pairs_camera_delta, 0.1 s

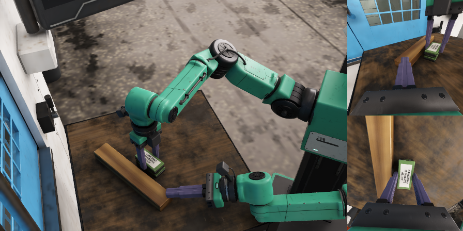R -70 129 1010, 4 70 71, 68 -54 49, 39. L -7 206 924, -96 12 25, 9 -72 69, 0. Camera 847, -4 -70 -72

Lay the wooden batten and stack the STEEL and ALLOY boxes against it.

R: position x=-1 y=+5 z=+3 rotation rx=-0.1 ry=+0.0 rz=+0.0 grip=-10 | L: position x=+0 y=+3 z=+3 rotation rx=+0.0 ry=+0.5 rz=-0.4 grip=+1
